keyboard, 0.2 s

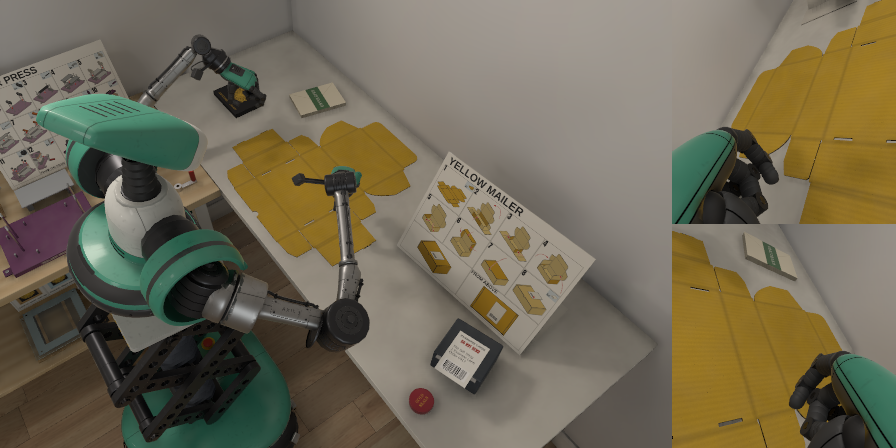R -2 1152 985, -2 100 8, 13 -8 99, 26, tips 16 18 107, 16 76 107, 6 43 72, -10 40 65, -21 39 59. L -269 1122 1312, 7 100 -5, -98 8 20, 29, tips 15 -16 108, 16 -77 108, 6 -44 74, -10 -40 66, -22 -39 59. Base. Camera 2061, -1 79 61, 100 1 0

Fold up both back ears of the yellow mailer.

R> d16 r1 i1 q7 z3 ring 0 0 1 L> d25 f6 e7 l1 thumb 1 4 0 index 0 -5 0 middle 0 0 3 ring 0 -1 2 little 0 0 1
